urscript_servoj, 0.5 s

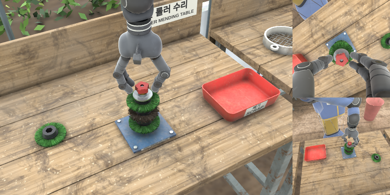R joints 127 24 -119 101 -72 30 124, 764 -88 188, 1 0 -100, 77 63 1, 50, tips 0 -37 176, 15 35 178, -15 35 178. Torso joints 539. Base. Camera 245 348 746, 56 -49 -67, -68 -73 -4
servoj([2.2252, 0.4157, -2.0713, 1.7650, -1.2489, 0.5297, 2.1718])
rq_move(172)
set_thumb([0.000, -0.037, 0.176])
set_index([0.015, 0.035, 0.178])
set_middle([-0.015, 0.035, 0.178])
set_torso([0.539])
set_base([0.000, 0.000, 0.0000])

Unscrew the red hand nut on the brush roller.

servoj([2.2217, 0.4155, -2.0696, 1.7670, -1.2494, 0.5258, 2.1747])
rq_move(178)
set_thumb([0.000, -0.033, 0.176])
set_index([0.015, 0.032, 0.178])
set_middle([-0.015, 0.032, 0.178])
set_base([0.000, 0.000, 0.0004])
